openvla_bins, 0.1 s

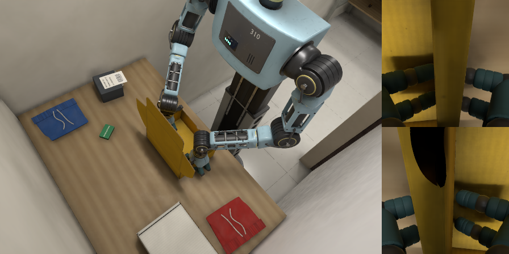R -133 -4 1291, -19 41 89, 59 77 -23, 11, tips 19 -9 108, 19 18 108, -19 18 108, -19 -9 108. L 29 182 1203, -6 57 82, 62 66 -42, 5, tips 19 6 107, 19 -15 106, -19 -15 106, -19 5 106. Base. Camera 1129, 12 -50 -86

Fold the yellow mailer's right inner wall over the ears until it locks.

128 128 129 130 127 129 23 128 128 128 128 128 128 128 128 128 128 128 128 128 128 128 128 128 128 0 128 128 128 128 128 128 128 128 128 128 128 128 128 128 128
